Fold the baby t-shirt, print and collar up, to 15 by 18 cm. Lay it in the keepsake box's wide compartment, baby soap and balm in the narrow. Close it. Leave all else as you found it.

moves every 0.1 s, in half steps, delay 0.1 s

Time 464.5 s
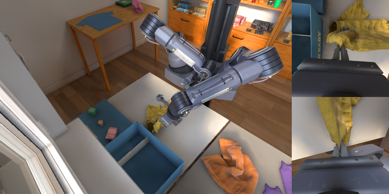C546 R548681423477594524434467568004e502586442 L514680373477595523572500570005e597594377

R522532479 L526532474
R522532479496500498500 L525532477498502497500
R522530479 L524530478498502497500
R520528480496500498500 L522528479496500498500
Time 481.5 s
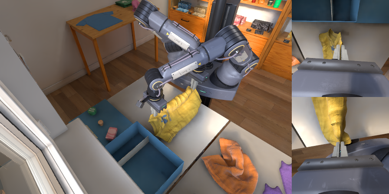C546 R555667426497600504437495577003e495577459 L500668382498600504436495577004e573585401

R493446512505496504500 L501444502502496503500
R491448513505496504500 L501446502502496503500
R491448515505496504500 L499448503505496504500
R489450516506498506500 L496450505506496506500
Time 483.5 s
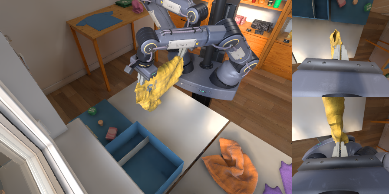C546 R536628445482597519433474569003e497564493 L486628396482597519432474569004e571582408

hold
R504500502
hold
hold
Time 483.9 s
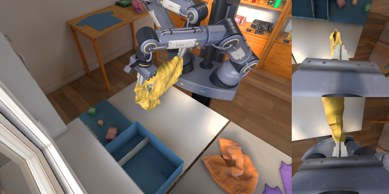C546 R536628446482596519433474569003e497564494 L486628396482597519432474569004e571582408

hold
hold
hold
hold
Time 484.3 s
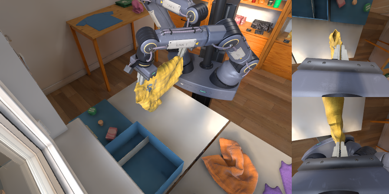C546 R536628446482596519433474569003e497564494 L486628396482597519432474569004e571582408

hold
hold
hold
hold
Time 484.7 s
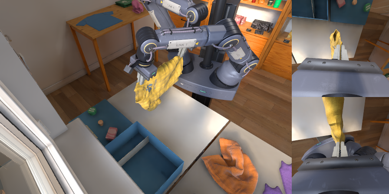C546 R536628446482597519433474569003e497564494 L486628396482597519432474569004e571582408

R497496507501500502500 L497496509501500502500
R491496515502500503500 L491494515504500502500
R486494523503500505500 L485492521505500504500
R484494527504498507500e505496523 L482492524506500506500
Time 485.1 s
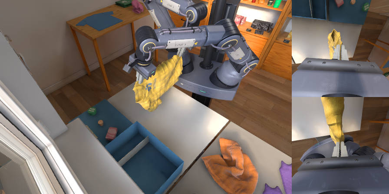C546 R535627447481596520433472569003e498563496 L484628398481596520432472568004e570582408

R482496531507498507500 L477492527507502507500
R477498531507500507500 L475496528507502507500
R476498532507500507500 L475498531507500507500
R474498533507500507500 L473496532505500508500
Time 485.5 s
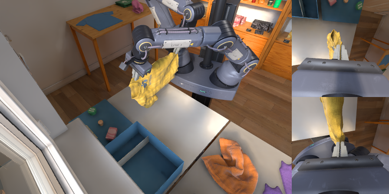C546 R530627453477594524434466568003e500562502 L479627403477594525434466568004e567584409

R473500532507500507500 L473498532505500508500
R475502531506500506500 L475502531506500506500
R477504527503500505500 L478504526506500506500
R480506525503500505500 L480506525505500504500
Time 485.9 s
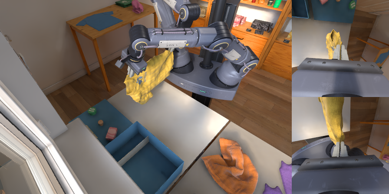C546 R525627460473592528436461566003e507560511 L473627410473592529436461566004e564586411

R484506520503500505500 L484506520503500505500
R486504516504500502500 L486504516
hold
R500500504 L500500504
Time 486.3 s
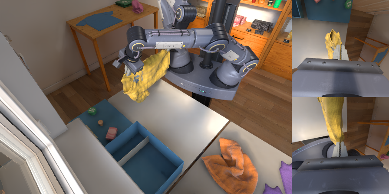C546 R521629463471591530437458565003e515559518 L469629414471591530437458565004e562587412

hold
hold
hold
hold
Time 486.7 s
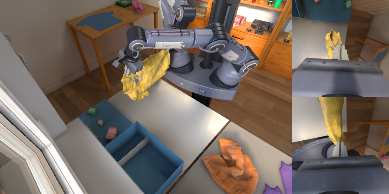C546 R521629463471591530437458565003e516558519 L469629414471591530437458565004e562587412

hold
R504498500 L503498498
hold
hold
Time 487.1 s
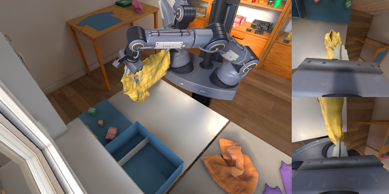C546 R521629463471591530437458565003e516558519 L469629413471591530437458565004e562587412

hold
hold
hold
hold
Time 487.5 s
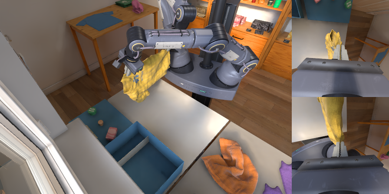C546 R521629463471591530437458565003e515558518 L469629413471591530437458565004e562587412

R508506497501500502500 L508504497
R513512494 L512510492503498501500
R515516490 L514516489
R514518489501500502500e439514449 L516516487501500502500
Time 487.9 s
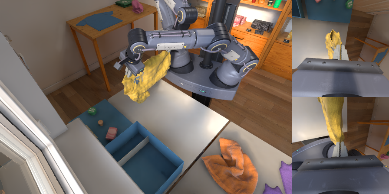C546 R522630462470591530437457565003e511559515 L470631412471591531437458565004e563587411

R517520486e432520435 L517518486
R519522485 L519520485501500502500
R522524483501500502500 L521524484
R522524483 L521524481502498503500
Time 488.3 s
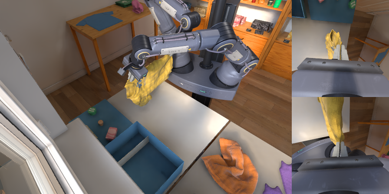C546 R525635459469590531437457565003e499562503 L474635409470590531437457565004e567585408

R523528480501500502500 L523526480
R522528479 L525526479501500502500
R524530478503500501500 L526528478501500502500
R525530477 L527530475504500502500
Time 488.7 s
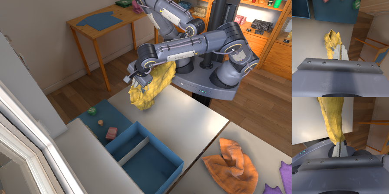C546 R530642454468589532438455564003e493567485 L479642404469589532437455564004e574583402

R530532476501500502500 L527530475
R529532474502500503500 L527530475
R529532474e503526424 L529532474501500502500
R528534473501500502500e507528429 L529534472502500503500
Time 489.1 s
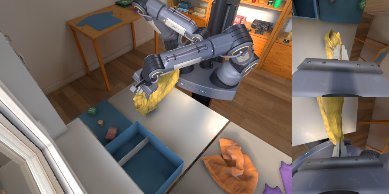C546 R535648449467588534439453563003e494570474 L483648399468589533438454563004e577583399

R530536473501500502500e512528433 L530534473
R532536472 L530534473501500502500
R532534472501500502500 L529534472502500503500
R529536472 L531536471
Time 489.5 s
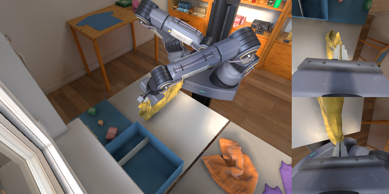C546 R541656443466588534439452563003e496576460 L489655393467588535439452563004e582584394

R529538472501500502500 L532538472
R529538472504500502500 L530536473501500502500
R529538472e526536445 L530538473504500502500
R529538472501500502500e526536448 L529538472
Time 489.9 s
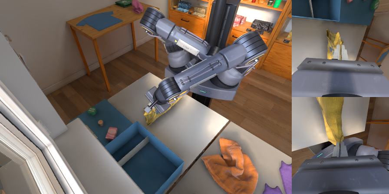C546 R547664437465586536440449562003e502581448 L495663387465587536440450562004e586586389

R530538473501500502500e529534453 L529538472502500503500e521522470
R529538474502500503500e531534456 L529538474502500503500
R529538474 L529538474502500503500
R527536475501500502500 L527536475504500502500
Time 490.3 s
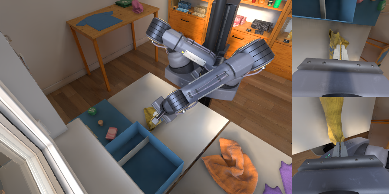C546 R553672431463585538441447561003e508589438 L501672381463585538441448561004e590590384

R525536477502500503500 L525536477
R526538474 L527536475502500503500
R525536477503500501500 L527536475
R524534478503500501500 L525534477502500503500
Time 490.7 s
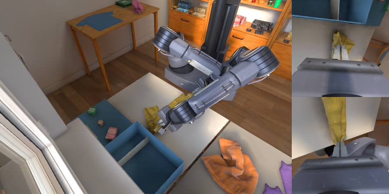C546 R558680425462584539442445561003e515595430 L507680375462584539442445560004e594594379

R524534478e529538472 L522534479
R524534478501498502500e529538474 L524532478501498502500
R523532480501500502500e529534479 L522530479
R521530481e529530482 L523530480501500502500
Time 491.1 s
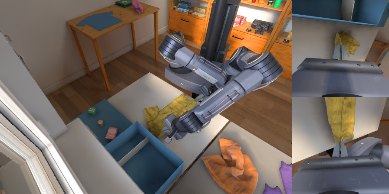C546 R563687420461583540442444559003e521602425 L512687370461583540442444559004e597598375

R519528481e525528484 L520528483
R518526484500498500500e522528486 L518528484
R518526484 L518526484
R516522485501500502500 L516522485503500501500
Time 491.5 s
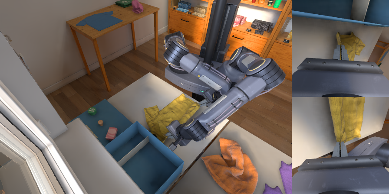C546 R567693416460582541442443559003e527608421 L516693366460582540442443559004e599602372

R515522486 L515520486
R512520490 L512518490
R511518491 L511516491
R509512492 L511514491
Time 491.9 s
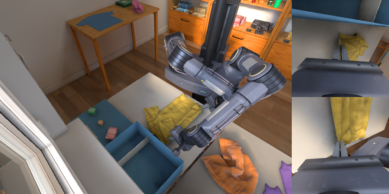C546 R570698413460582541443442559003e532613419 L519698363460582542443442558004e600606370

R507508496
hold
hold
L499498503
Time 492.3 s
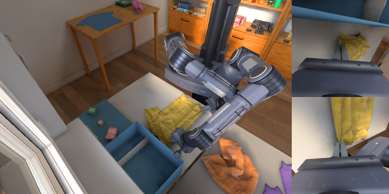C546 R571699411460582541443443559003e534615419 L520699362460582541443442558004e601608369

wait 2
R498498504 L498498504
L496498505
R498498504
hold
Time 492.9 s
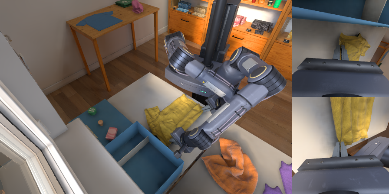C546 R571699412460582541443443559003e533614419 L520699362460582541443442558004e601608369

hold
R499498503500500500519 L499498503500500500518
hold
hold
hold
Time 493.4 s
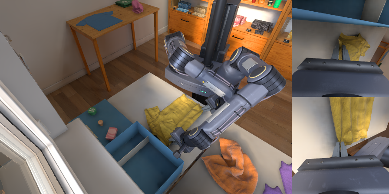C546 R571699412460582541443443559003e533614419 L520699362460582541442442558017e601607369

hold
hold
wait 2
R500498500 L501498502
R507490496496500498500 L507490496496500498500
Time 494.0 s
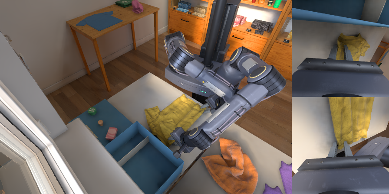C546 R571699412460582541443442559022e533614419 L520699362460582542443442558022e601608369

R512482490493500493500 L511482488491500494500
R516476487488500489500 L515476486487502491500
R514476489488500489500 L516476487488502489500
R511478491489500490500 L512476490488500489500
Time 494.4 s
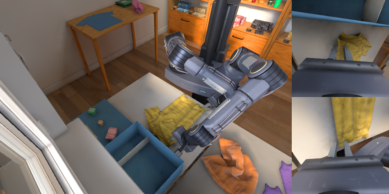C546 R574696409465586536440449562022e532611420 L522696359464586537441449562022e601604371

R507480493490500492500 L507480493489500490500
R505488497494500494500 L505486497494500494500
R503494501498500497500
hold
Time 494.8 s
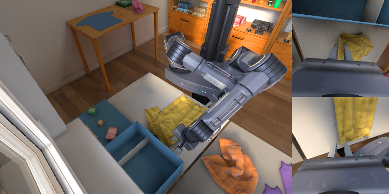C546 R575692408469590532438456564022e530607421 L524692358469590532438456565022e599598374

hold
R498494501497500499516 L501496502499500498517
R498490501495500496500e485496503 L503490501495500496500
R498484501494500494500 L503486498494500494500
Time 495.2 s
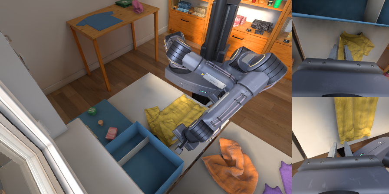C546 R575692407470590530437457565022e530607422 L524692358470590531437456565022e599598374

R499482503494500494500 L504484500494500494500
R499480503493500493500 L504482500494500494500
R498478504492500491500 L506480501493500493500
R495478503492500491500 L504480500493500493500
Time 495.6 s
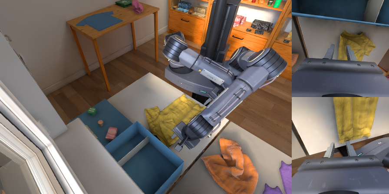C546 R575688407475593525435464567038e525603424 L525688357474593526435463567039e598594377

R495476503492500491500 L504478500492500491500
R495474503489500490500 L506476501490500492500
R493474504489500490500 L506474501490500492500
R492474505489500490500 L504474502490500492500
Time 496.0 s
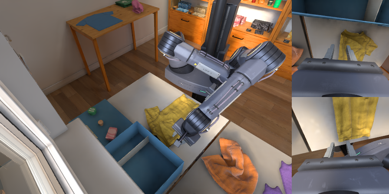C546 R574683408481596519433474569038e519598428 L527684356480596520433471569039e597589381

R487474506491500489500e461484520 L504476502492500491500
R476474515492500491500e452482526 L503474505492500491500
R467474526493500493500 L503472508492500491500
R454472536493500493500 L500470512493500493500
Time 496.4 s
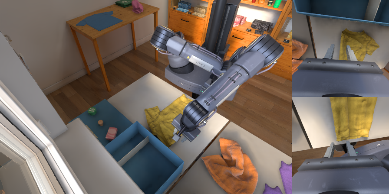C546 R570678410487598513431482570038e512594432 L527679357485598516432478570039e596586384

R443472544493500493500 L500470512493500493500
R432474553493500493500e424468570 L497472514493500493500
R431478556493500493500e425472579 L495474515493500493500
R430480557493500493500e429472589 L497476514493500493500
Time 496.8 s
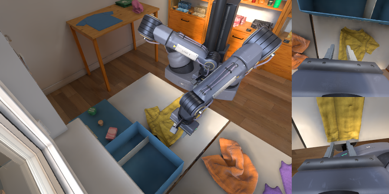C546 R558673419493599508431489571038e499587444 L527674359490599510431486571039e594582388

R431482556494500494500e437472595 L497478514493500493500
R435486554495500496500e448476593 L494480516494500494500
R439490549498500497500e457482589 L493484514495500496500
R440492548e466482591 L494486513495500496500
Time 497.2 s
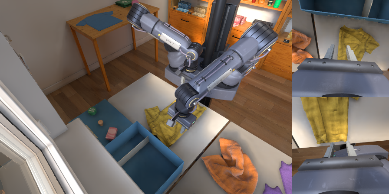C546 R544670430497600503430496572038e486581463 L526669362495600506431492572039e592579392

R442492547499500498500e476482592 L494486513495500496500
R445494547e482482595 L491486515496500498500
R447494546497500499500e491484596 L491488515496500498500
R449496542499500498500e498486594 L493492514498500497500
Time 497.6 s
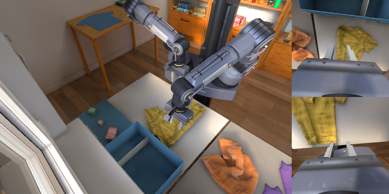C546 R532668440498600502430497572038e480577483 L524667364497600503430496572039e591578395

R452496540499500498500e506486587 L493492514498500497500
R457496537e513486580 L491494513498500497500
R461496532e517486567 L493494512496500498500
R468498528499502498500e519490559 L495496510
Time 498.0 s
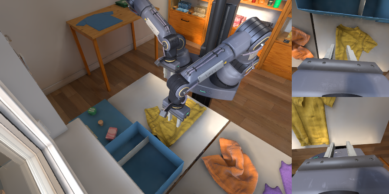C546 R522668448499600501430499571038e482574502 L522666367500600501430499572039e588577397

R473498525e516494551 L497496509
R484498515 L499498506
hold
hold
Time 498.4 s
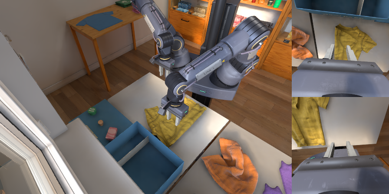C546 R517668452500600500431500572038e485572513 L521665368500600500430500572039e588577398

hold
hold
L501498502
R503500501
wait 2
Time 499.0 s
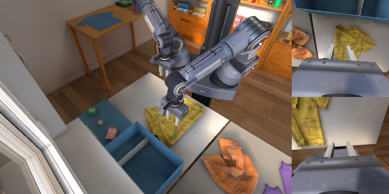C546 R517668451500600500431500572038e485572513 L521665368500600500430500572039e587577398

R504498502
hold
R503498501
R506500498 L498500508
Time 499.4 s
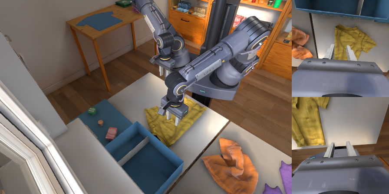C546 R517668451500600500431500572038e485572512 L521665368500600500430500572039e587577398

R512504497 L490504521
R520510494 L479508537
R525514491 L473510546
R531516489 L468512554
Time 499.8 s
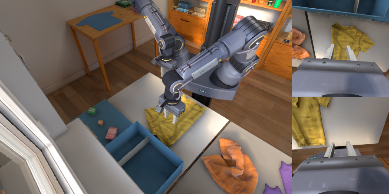C546 R520669450500600500431500572038e484572509 L517666374500600500430500572039e586577399

R535518487 L466516555
R536520486498498501500 L463522562
R538524485 L460526566500500500500
R541526486 L461528568
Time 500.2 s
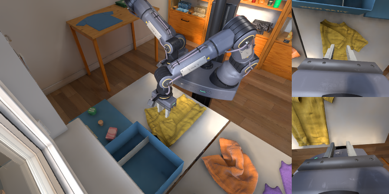C546 R526673447500600500430500572038e481574498 L510671385500600500430500572039e579578403

R541528486e489524419 L461530568
R541530486 L461532568500500500500
R541530483 L459534569
R541530483 L460536571
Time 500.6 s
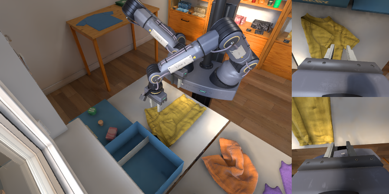C546 R534680444500600500430500572038e479579481 L501677400501600500430501572039e570581409

R543532482 L459540574
R538534485 L464542566
R530534488 L474544548
R519534493e506528451 L485542529
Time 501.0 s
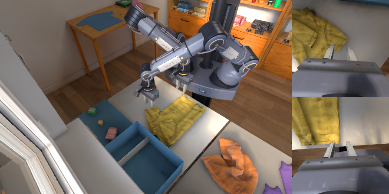C546 R542687441500600500430500572038e482583465 L493686414501600500430501572039e561587415

R511536498e501530461 L496540512
R504536500 L499538503
R503534501 L503534501
R501524502 L503522501
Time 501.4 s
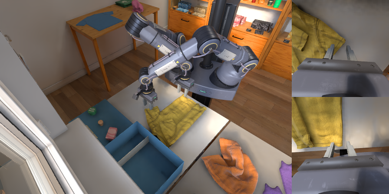C546 R544695440500600500430500572038e484589456 L491695416501600500430501572039e556592417

L504510500
hold
hold
hold
hold
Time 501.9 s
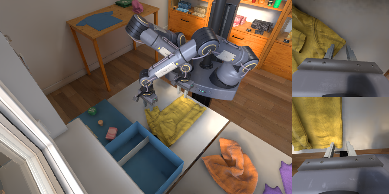C546 R544697440500600500430500572038e484591453 L491697416500600500430500572039e555593417

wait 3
R503504501 L503502501
R503510501 L503510501
R502514499 L502516499
R502518499 L500518500
R503518501 L500518500
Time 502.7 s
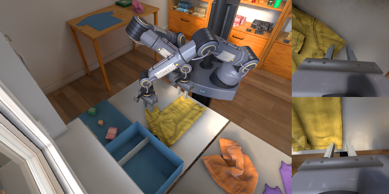C546 R544699440500600500430500572038e484592452 L491699416500600500430500572039e555594417

R503518501 L501518502
R503514501 L503514501
R501508502 L503510501
L503508501
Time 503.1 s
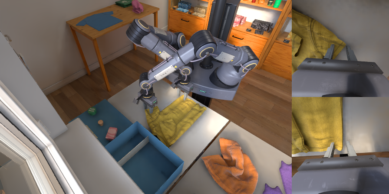C546 R544702440500600499430500571038e485594449 L491702416500600500430501572039e553596417

R500504500 L503506501
L503504501
R501502502
L503502501
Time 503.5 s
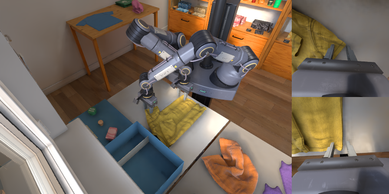C546 R544702440500600499430501571038e484594450 L491702416501600499430501572039e553596417

hold
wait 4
R502502499503502501492 L503502501501500502492
R505502497 L506502498
R507502496501500502500 L508502495
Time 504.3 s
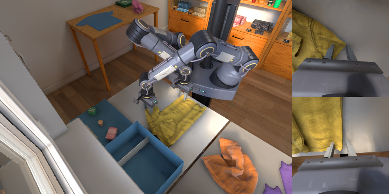C546 R544702440500600500431500572038e484594450 L491702416500600500430500572038e553596417

R507502493 L510502494
R507502493 L510502494
R507502496500500500492 L507502496500500500492
R507502496 L508504495
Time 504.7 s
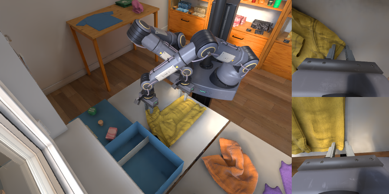C546 R545702438500600500430500572023e485594448 L492702415500600500430500572024e554595416

R507502496500500500492 L508504495500500500492
R508504495 L510504494
R508502495501500502494 L508504495500500500494
R507502496 L508504495
